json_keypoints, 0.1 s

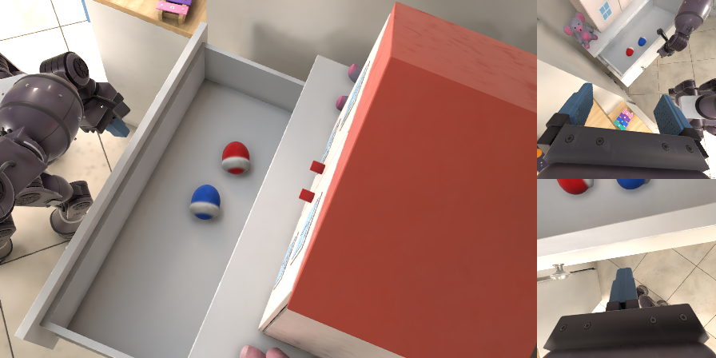R 396 -354 115, 36 -36 -86, -71 -71 0, 0. L 504 28 570, 18 -75 -63, -91 11 -39, 94. Camera 363 -923 1067, 28 33 -90, 90 -41 13
{"right": {"points": [352.9, -310.2, 217.7, 403.4, -346.8, 114.6, 389.3, -361.0, 114.7]}, "left": {"points": [482.3, 118.2, 646.4, 452.4, 33.9, 548.1, 556.6, 21.9, 592.8]}}

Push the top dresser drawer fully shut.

{"right": {"points": [353.6, -310.8, 217.8, 404.0, -347.0, 114.6, 389.7, -361.4, 114.7]}, "left": {"points": [482.3, 118.1, 646.1, 452.3, 33.9, 547.9, 556.5, 21.8, 592.5]}}
